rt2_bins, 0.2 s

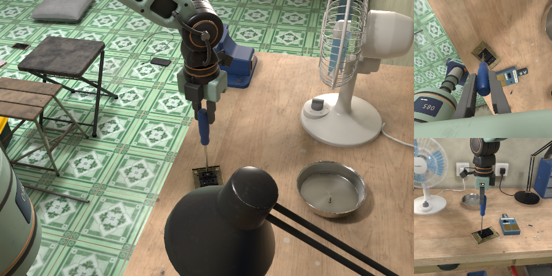R 568 -180 180, 0 0 -100, 56 -83 0, 19. Camera 269 -782 775, 32 65 -69, 87 -49 -5

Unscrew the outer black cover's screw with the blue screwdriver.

0 127 128 126 128 128 128 255
